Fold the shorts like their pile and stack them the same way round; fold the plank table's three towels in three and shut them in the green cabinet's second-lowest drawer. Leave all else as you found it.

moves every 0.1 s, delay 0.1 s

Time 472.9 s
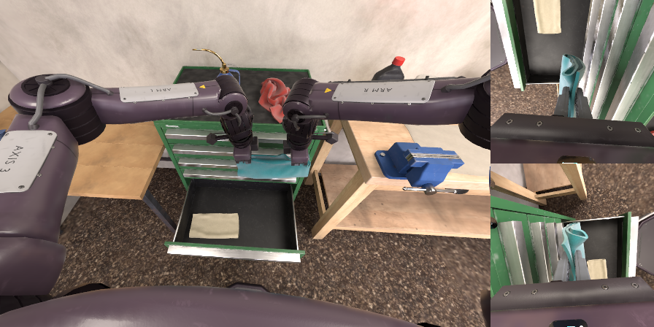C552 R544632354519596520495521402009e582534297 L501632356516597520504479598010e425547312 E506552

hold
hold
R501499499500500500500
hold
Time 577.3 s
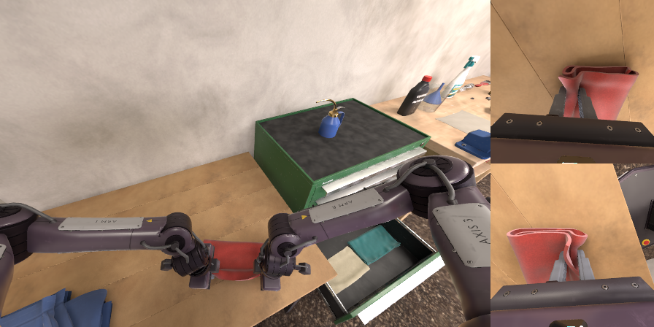C543 R514673301492599515498515401017e582565303 L472673302510598515502484599020e395577285 E500543

hold
L500504497
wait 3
L499503497
hold
hold
L499504497499500500497
hold
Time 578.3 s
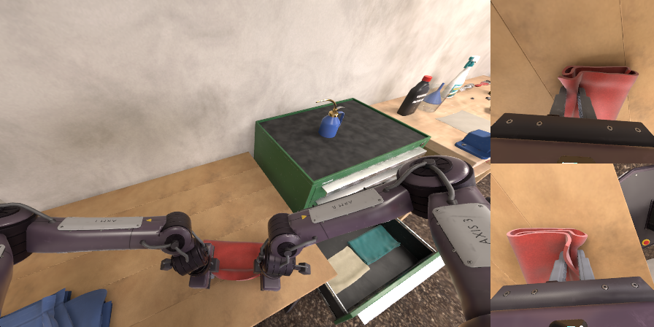C543 R514673301492599515498515401017e582565303 L472673302511598515502485599019e395577285 E500543

hold
L499503497
hold
L500504497
R501503498
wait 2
R501503498499500500491 L499504497499500501491
R501503498499500500491 L499504497499500501491
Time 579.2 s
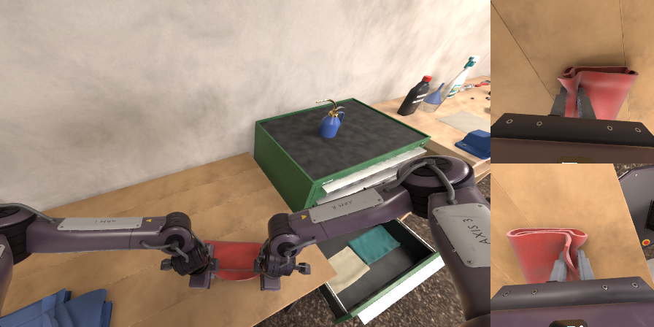C543 R514673301492599515498515401017e582565303 L472673302511598515502485599017e395577285 E500543

R501503498499500500491 L499504497499500500491
hold
hold
R501503497499500500493 L499503496498500500494
